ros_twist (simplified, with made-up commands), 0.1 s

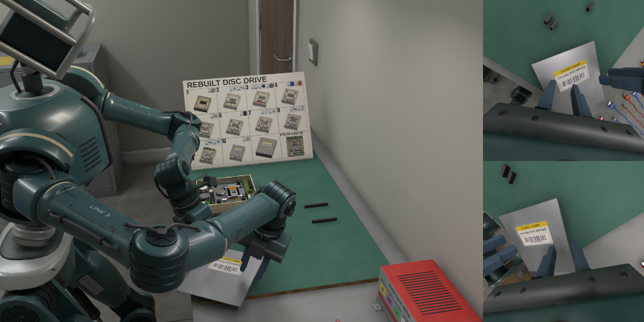R 462 -209 56, -24 14 -96, 83 -48 -28, 30. L 374 -129 70, 34 -14 -93, 44 -85 28, 30. Base. Camera 341 -1009 762, 11 88 -47, 99 -15 -3

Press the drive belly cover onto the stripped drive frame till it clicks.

right_twist: {linear: {x: 0.000, y: 0.000, z: 0.000}, angular: {x: 0.00, y: 0.00, z: 0.00}}
right_gripper: {position: 0.030}
left_twist: {linear: {x: -0.049, y: -0.016, z: -0.005}, angular: {x: -0.21, y: 0.24, z: 0.64}}
left_gripper: {position: 0.030}
cmd_vel: {linear: {x: 0.000, y: 0.000}, angular: {z: 0.00}}
